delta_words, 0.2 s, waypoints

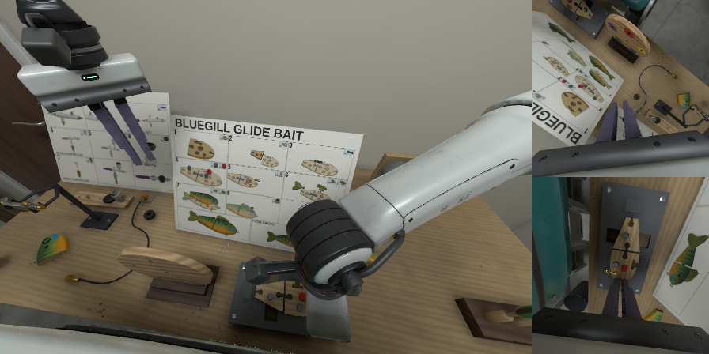R 111 418 67, 21 98 -3, 12 0 99, 7. L -253 231 283, 0 100 0, -80 0 -60, 13. Base. Head 7 46. Camera 458, 0 72 69, 100 0 0

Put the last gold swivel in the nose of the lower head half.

R right 1 down 1 tipaway 1 tipleft 4 close 7 L right 0 B500500500 E499500
